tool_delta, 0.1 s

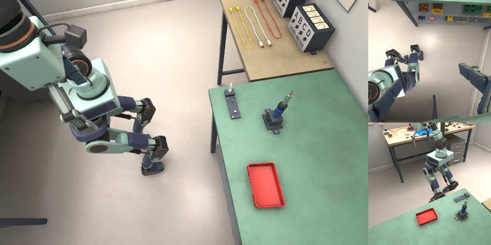R -264 341 237, 0 100 0, 41 0 -91, 138. Base. Camera 696, -9 88 46, 99 11 0

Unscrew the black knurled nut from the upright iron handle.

R501501501500500500500 B525484462
